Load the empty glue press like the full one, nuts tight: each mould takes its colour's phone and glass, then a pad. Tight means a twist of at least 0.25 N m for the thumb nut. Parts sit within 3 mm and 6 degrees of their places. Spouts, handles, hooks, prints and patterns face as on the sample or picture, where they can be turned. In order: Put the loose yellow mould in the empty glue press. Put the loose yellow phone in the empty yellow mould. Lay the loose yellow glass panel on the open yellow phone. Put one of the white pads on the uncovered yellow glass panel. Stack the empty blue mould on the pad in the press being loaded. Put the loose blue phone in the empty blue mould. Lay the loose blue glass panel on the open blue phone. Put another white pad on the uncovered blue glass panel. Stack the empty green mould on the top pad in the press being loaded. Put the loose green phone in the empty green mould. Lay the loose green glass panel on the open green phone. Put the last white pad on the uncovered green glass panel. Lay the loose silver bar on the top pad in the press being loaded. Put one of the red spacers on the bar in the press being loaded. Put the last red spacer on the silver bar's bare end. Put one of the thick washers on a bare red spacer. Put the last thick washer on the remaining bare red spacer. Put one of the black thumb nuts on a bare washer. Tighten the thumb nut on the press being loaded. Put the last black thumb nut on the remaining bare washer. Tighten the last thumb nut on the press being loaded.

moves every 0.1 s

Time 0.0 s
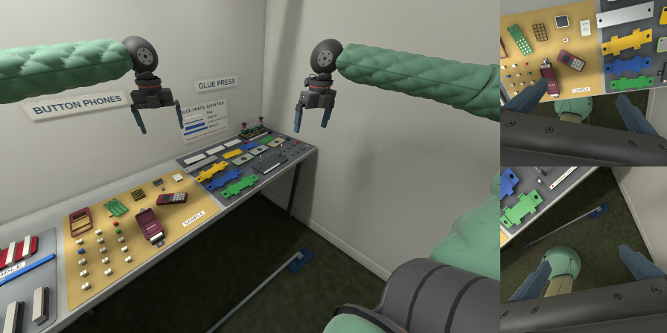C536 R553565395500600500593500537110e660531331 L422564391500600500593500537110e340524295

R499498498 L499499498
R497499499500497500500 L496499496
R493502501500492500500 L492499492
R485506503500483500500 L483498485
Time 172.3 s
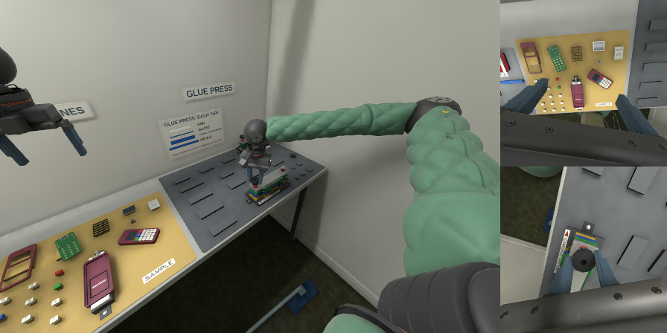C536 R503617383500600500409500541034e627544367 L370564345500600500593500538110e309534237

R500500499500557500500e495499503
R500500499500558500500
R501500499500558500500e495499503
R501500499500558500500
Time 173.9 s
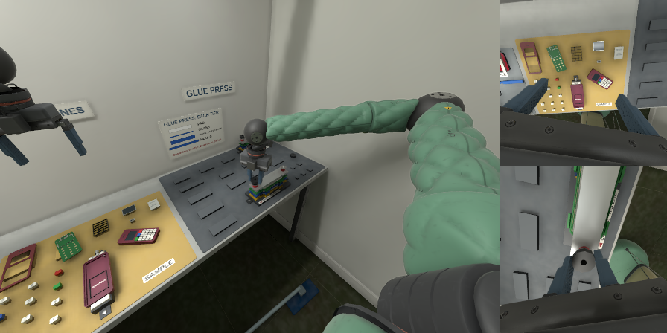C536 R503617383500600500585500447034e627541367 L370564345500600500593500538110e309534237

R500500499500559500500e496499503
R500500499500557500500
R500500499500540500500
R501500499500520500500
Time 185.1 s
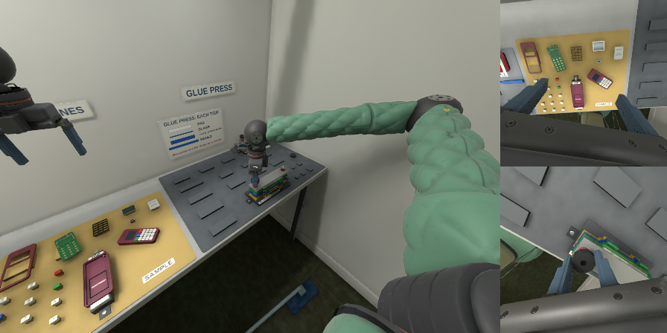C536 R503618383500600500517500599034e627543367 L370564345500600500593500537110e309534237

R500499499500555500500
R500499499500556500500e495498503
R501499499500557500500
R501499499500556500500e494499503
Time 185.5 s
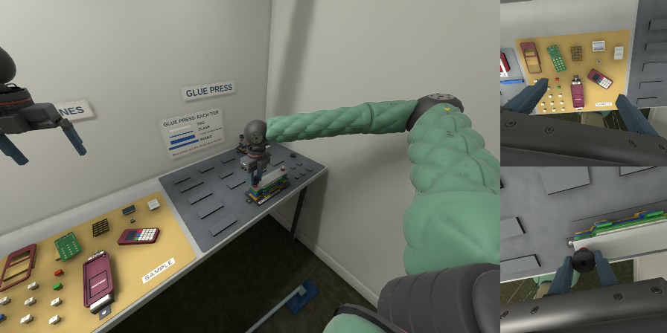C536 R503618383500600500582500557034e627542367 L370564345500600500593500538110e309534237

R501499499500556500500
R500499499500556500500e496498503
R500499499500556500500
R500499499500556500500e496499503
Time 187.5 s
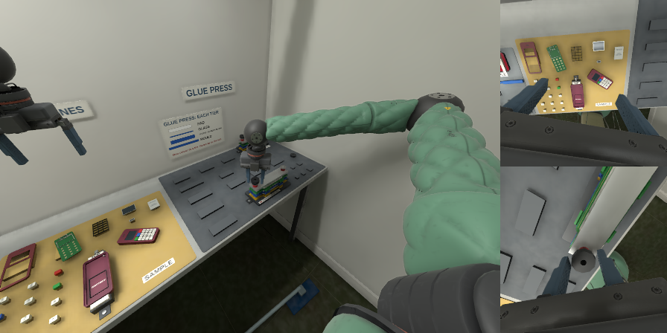C536 R503617383500600500600500497044e627542367 L370563345500600500593500538110e309534237

R500499499500444500500
R500499499500444500500e496500503
R501499499500444500500
R501498499500443500500
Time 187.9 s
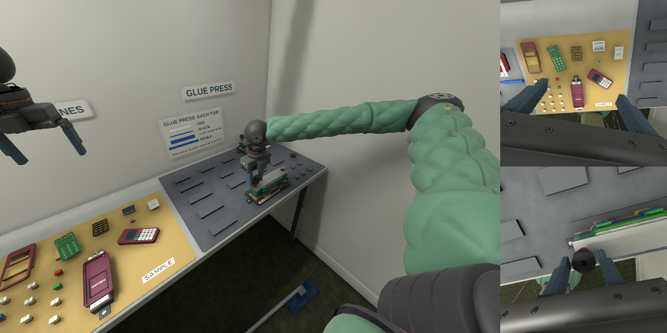C536 R503617383500600500572500570044e627542367 L370563345500600500593500538110e309534237

R501499499500444500500e496502503
R500499499500443500500
R500499499500444500500e494502504
R500499499500444500500
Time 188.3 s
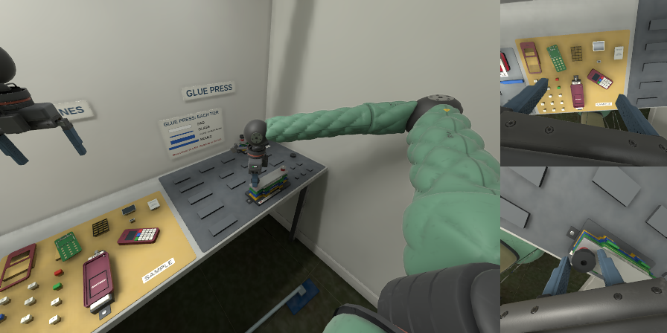C536 R503618383500600500499500600044e627543367 L370564345500600500593500538110e309534237

R500499500500445500500e497501503
R501499499500445500500
R501498499500444500500e495501503
R500498499500445500500
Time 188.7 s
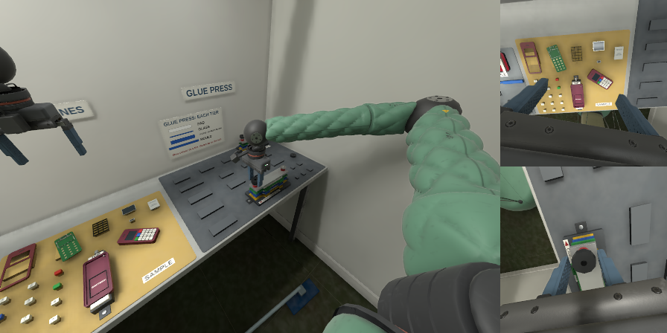C536 R503618383500600500428501569044e627544367 L370564345500600500593500538110e309534237

R500498499500444501500e495502503
R501499499500445501500
R501499499501445500500e498500502
R501499499501445500500
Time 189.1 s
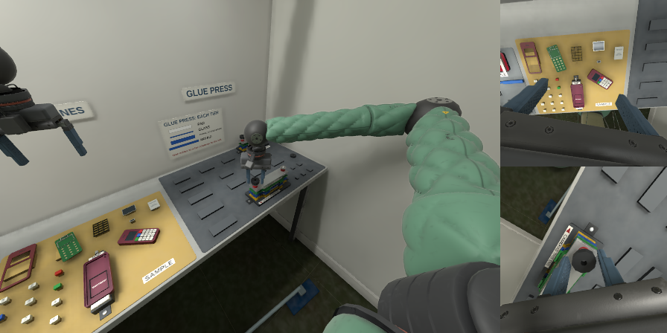C536 R503618383500600500400500496044e627544367 L370564345500600500593500538110e309534237

R500498499500444500500
R500499499500444500500e496502503
R500499499500445500500
R501499499500445500500
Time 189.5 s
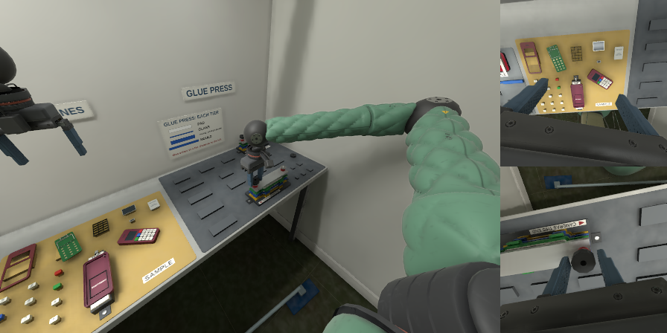C536 R503618383500600500433500426044e627545367 L370564345500600500593500537110e309534237

R501499499500464500484e495503503
R501499499500506500500
R500498499500540500500e495498503
R500499499500555500500
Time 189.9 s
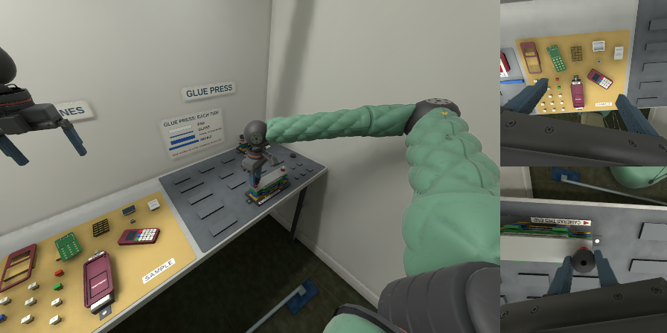C536 R503618383500600500436500423034e627545367 L370564345500600500593500537110e309534237

R500499499500556500500e495499503
R500499499500556500500
R500499499500557500500e495499503
R501499499500556500500
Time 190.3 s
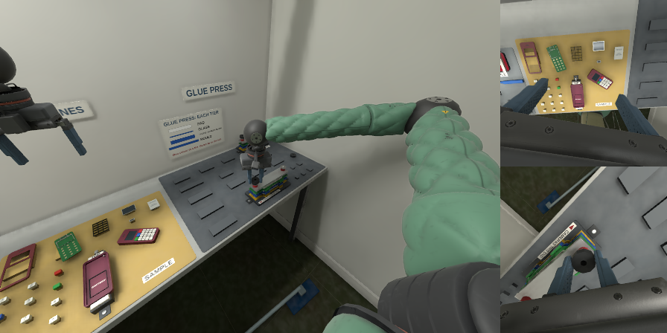C536 R503617383500600500400500492034e627544367 L370564345500600500593500538110e309534237

R501499499500556500500e497498502
R501499499500556500500
R500499499500557500500
R500499499500556500500e497500503
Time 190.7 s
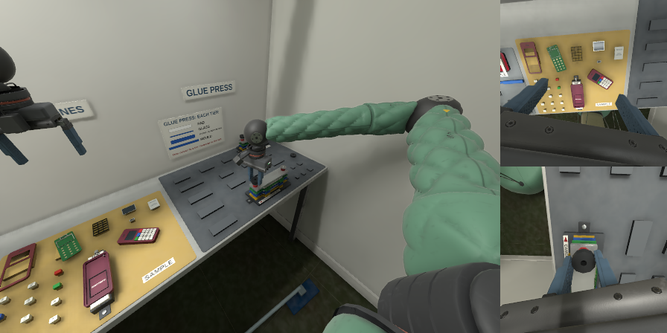C536 R503617383500600500425500566034e627544367 L370563345500600500593500537110e310534237

R501499499500557500500
R501499499500555500500e495500503
R501499499500556500500
R501499499500556500500e494499503
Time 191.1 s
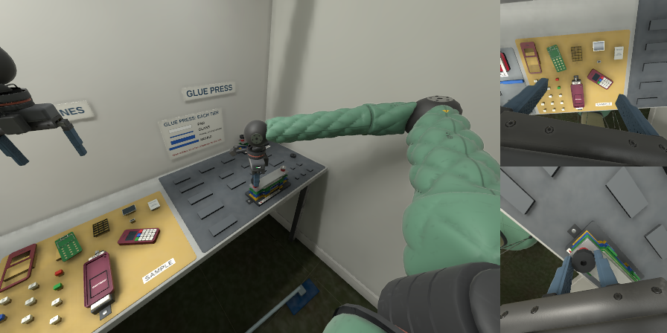C536 R503618383500600500497500600034e628544367 L370564345500600500593500538110e309534237

R501499499500555500500
R501499499500556500500e494499503
R501499499500556500500
R501499499500555500500e494499503
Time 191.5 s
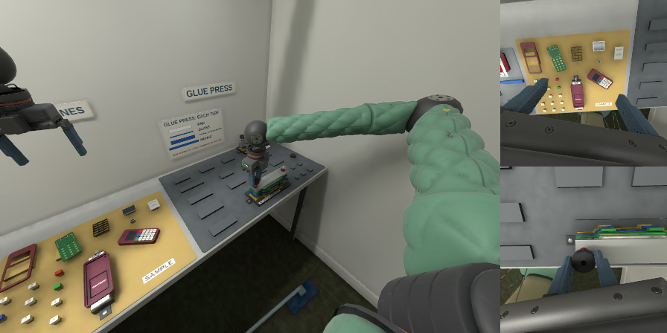C536 R503618383500600500569500572034e627543367 L370564345500600500593500537110e309534237

R501499499500556500500
R501499499500555500500e494499503
R501499499500555500500
R501499499500557500500e494499503
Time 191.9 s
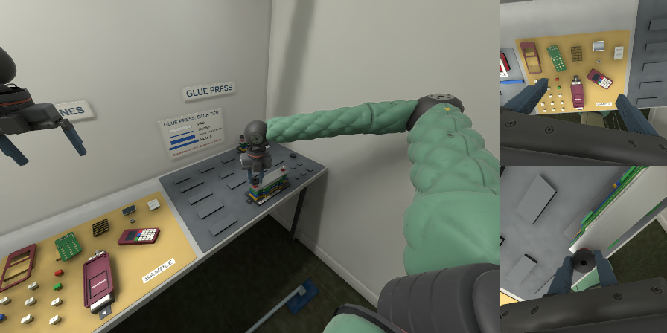C536 R503618383500600500600500501034e627542367 L370564345500600500593500538110e309534237

R501499499500557500500
R501499499500555500500e494499503
R500499499500555500500
R500499499500556500500e496497503
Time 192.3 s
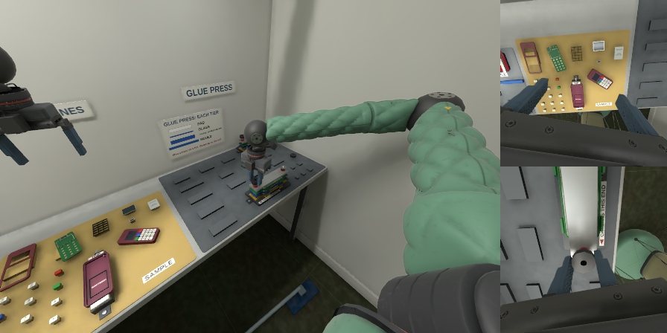C536 R503618383500600500570500428034e627541367 L370564345500600500593500537110e309534237

R500499499500555500500
R500499499500538500500
R500499499500516500500
hold
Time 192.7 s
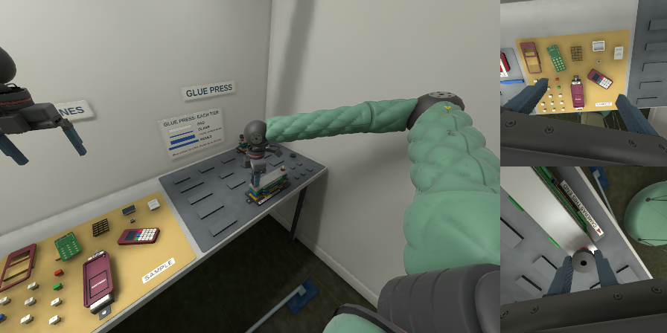C536 R503618383500600500523500403034e627541367 L370564345500600500593500538110e309534237

hold
R500499499500478500510
R500499499500455500500e496501503
R500499499500443500500
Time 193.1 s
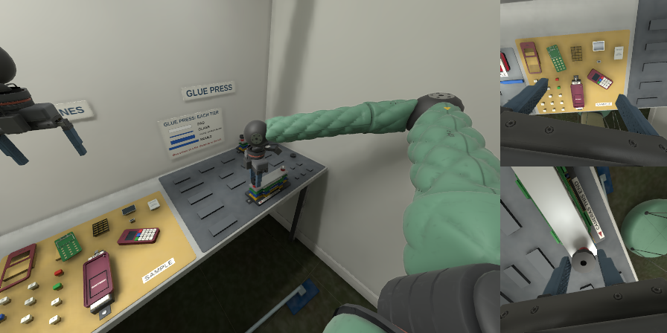C536 R503618383500600500550500414044e627542367 L370564345500600500593500538110e309534237

R501498499500444500500e495502503
R501499499500444500500
R501498499500445500500e495502503
R501499499500444500500
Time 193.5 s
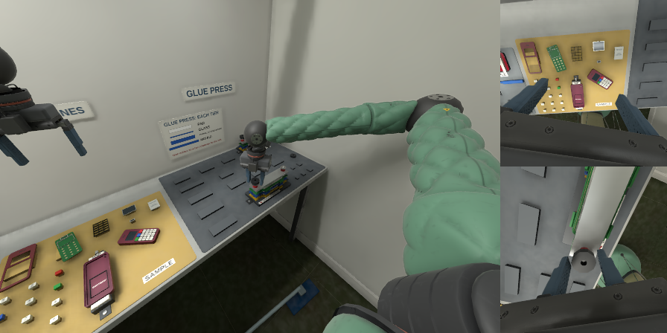C536 R503618383500600500597500477044e627542367 L370564345500600500593500538110e309534237

R500499499500445500500e495501503
R500499499500443500500
R500498499500444500500e496502503
R501498499500443500500
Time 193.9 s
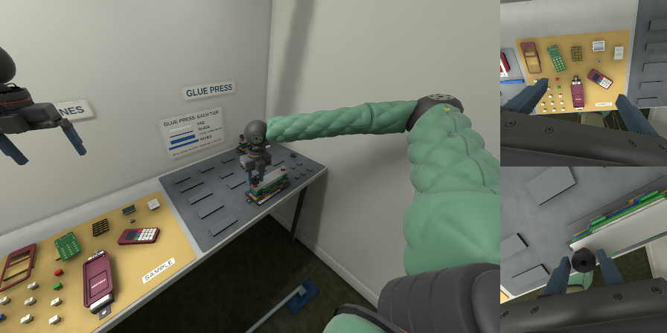C536 R503618383500600500584500553044e627543367 L370564345500600500593500538110e309534237

R501499499500444500500e495501503
R501500499500444500500
R500499500500444500500e496500503
R500499499500444500500
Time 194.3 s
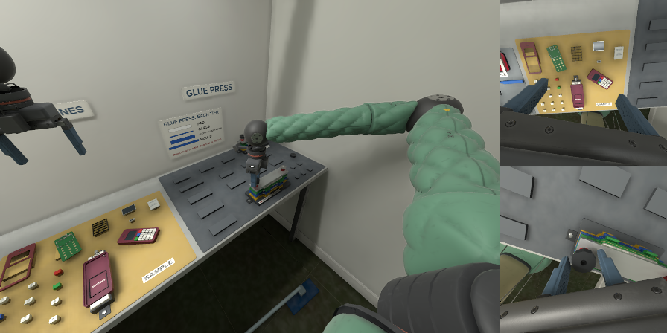C536 R503618383500600500519500598044e627543367 L370563345500600500593500538110e309534237

R500498499500445500500
R501498499500444500500e496502503
R501499499500445500500
R500498499501444500500e497501503
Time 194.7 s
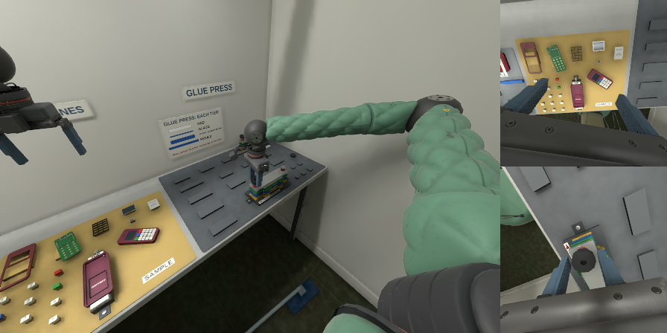C536 R503618383500600500444501583044e627543367 L370563345500600500593500537110e309534237

R500499499500443500500
R500498500500444500500e497502503
R500499499500444500500
R501499499500443501500e496501502
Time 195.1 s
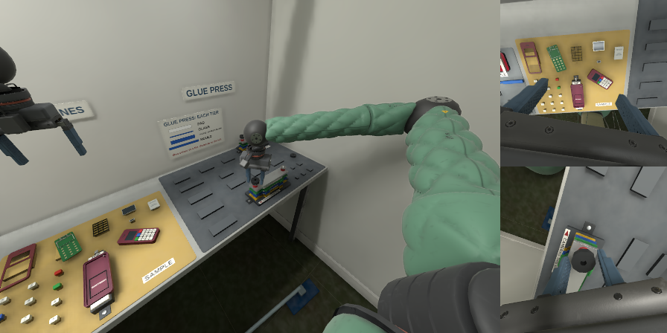C536 R503618383500600500401500517044e627544367 L370564345500600500593500538110e309534237

R501499499500444500500
R501499499500444500500e495501503
R500499499500444500500
R500499499500445500500e497503503
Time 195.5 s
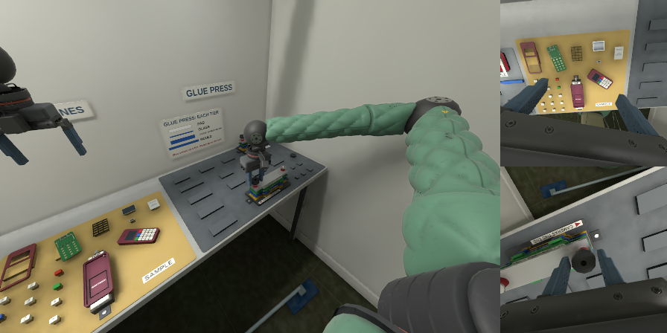C536 R503618383500600500420500440044e627545367 L370564345500600500593500538110e309534237

R501499499500444500500
R501498499500465500484e498499502
R501499499500507501500
R500498499500542500500
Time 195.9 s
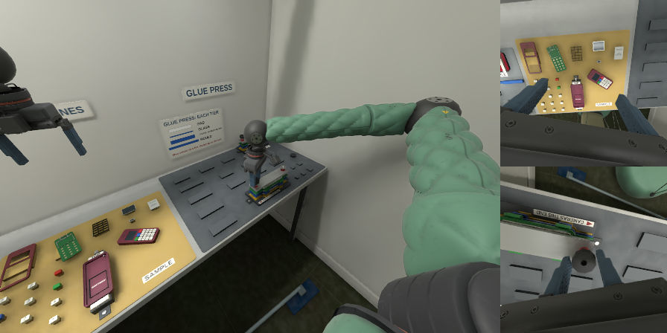C536 R503618383500600500451500413035e628545367 L370564345500600500593500537110e309534237

R500499499500556500500e496499503
R500499499500559500500
R500499499500559500500
R500499499500559500500e495499503
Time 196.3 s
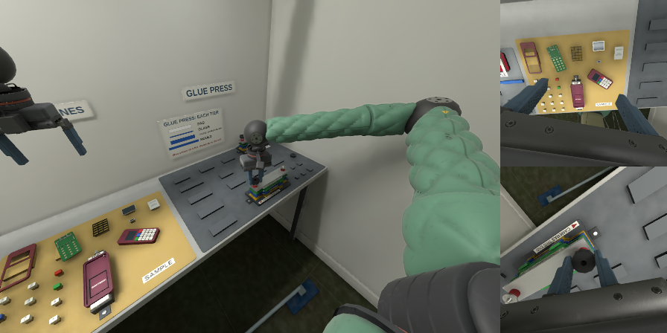C536 R503618383500600500403500476034e627545367 L370564345500600500593500537110e309534237

R501499499500557500500
R501499499500557500500
R501499499500558500500e495501503
R501499499500558500500
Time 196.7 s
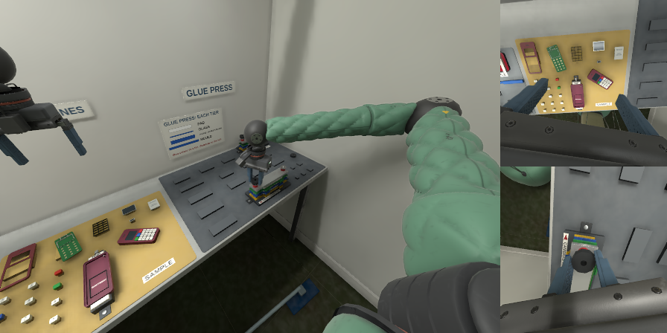C536 R503618383500600500417500555034e628544367 L370564345500600500593500538110e309534237

R501499499500557500500e494499503
R501499499500557500500
R501499499500558500500e494499503
R501499499500558500500
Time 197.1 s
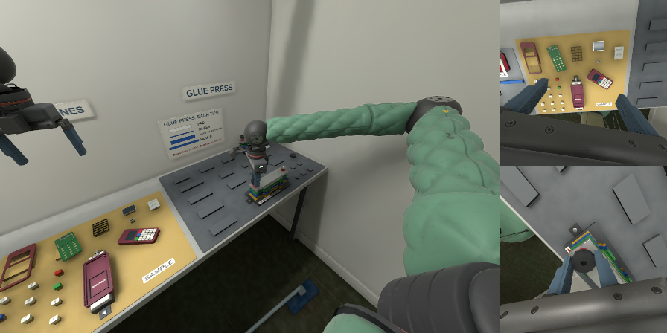C536 R503618383500600500484500599034e628544367 L370564345500600500593500538110e309534237

R501499499500558500500e494498503
R501499499500557500500
R501499499500557500500e494499503
R501499499500558500500
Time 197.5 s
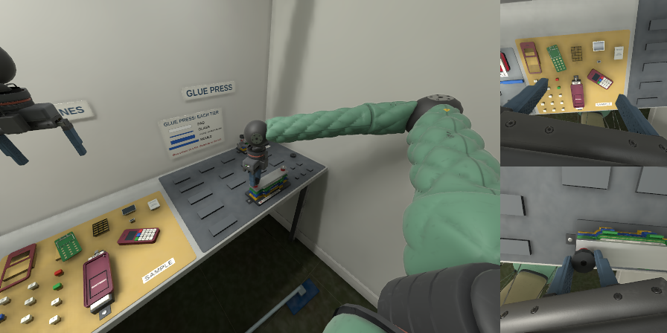C536 R503618383500600500562500578034e627543367 L370564345500600500593500538110e309534237

R501499499500557500500e495499503
R501499499500558500500
R501499499500559500500e494498503
R501499499500559500500
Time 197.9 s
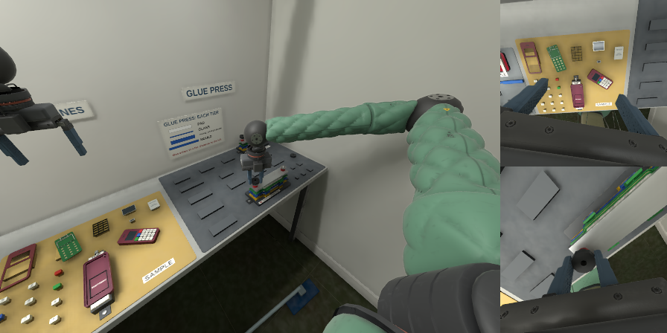C536 R503618383500600500600500507034e627542367 L370564345500600500593500538110e309534237

R501499499500558500500
R501499499500557500500e495500503
R500499499500552500500
R500499499500532500500
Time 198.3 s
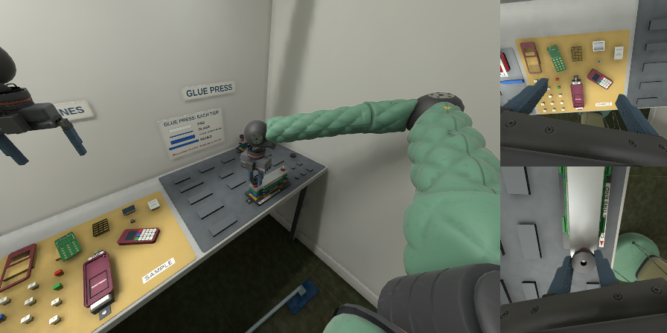C536 R503618383500600500576500435034e627542367 L370564345500600500593500538110e309534237

hold
hold
R500499499500502500514
hold
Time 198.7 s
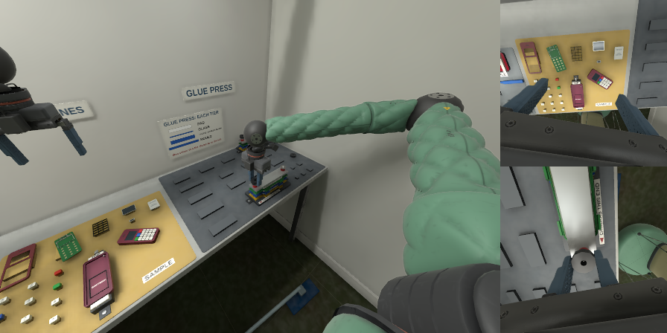C536 R503618383500600500569500428034e627542367 L370564345500600500593500537110e309534237

hold
hold
R501498499
R501492499500500500500
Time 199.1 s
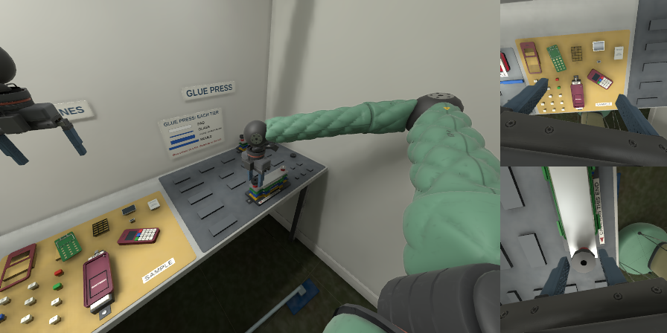C536 R503618383500600500568500427048e627542367 L370564345500600500593500538110e309534237

R501484499
R501472500500499500500e499488499
R502462502500498500503
R510466514500489500500
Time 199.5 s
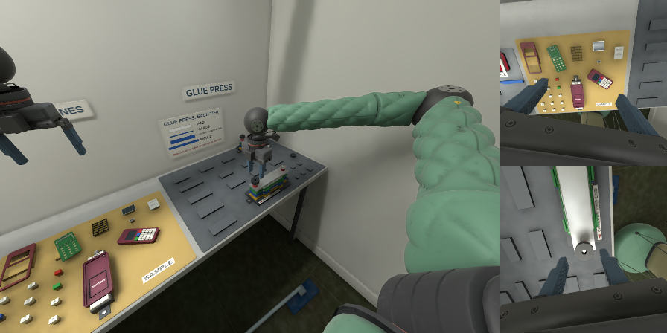C536 R504606384500600500570500429051e628537365 L370563345500600500593500538110e309534237

R521480529500478500500
R530494540500470500500
R532503543500468500500e514509492
R533507544500467500500e510509494
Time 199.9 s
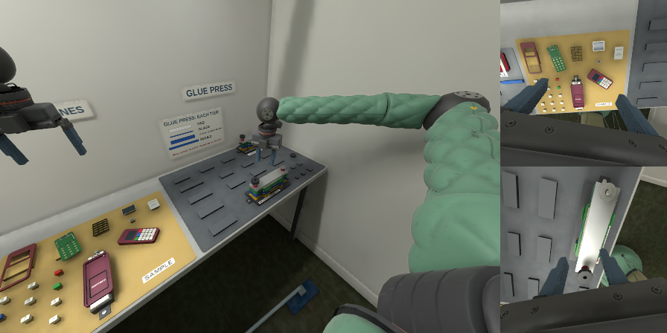C536 R515604400500600500593500464051e635540360 L370564345500600500593500537110e309534237

R531507542500467500500e507508496
R531508543500467500500e504509498
R531508543501467500500e504508498
R531509543501467500500
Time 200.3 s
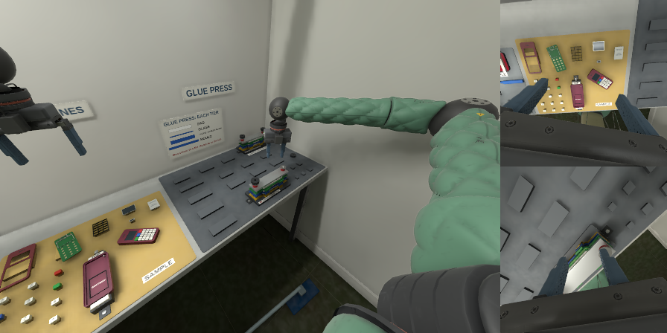C536 R529608418499600500599501510051e639543357 L370564345500600500593500538110e309534237

R531510543501467500500
R530511542501468499500
R531511542501467499500e495505505
R530510542501467500500e491504508
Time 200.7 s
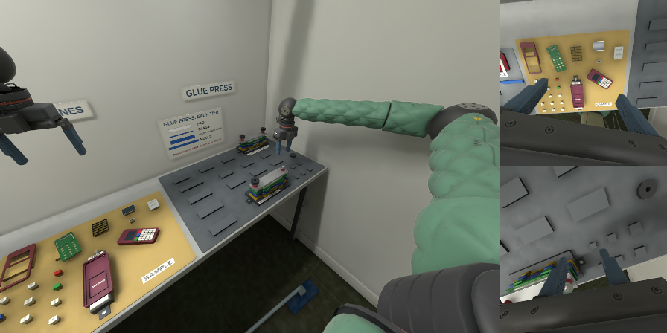C536 R541613436500600500584500554051e640546357 L370563345500600500593500538110e309534237

R530510542501467500500e490504509
R529511542501468500500
R529511542501468500500
R530512542500468500500
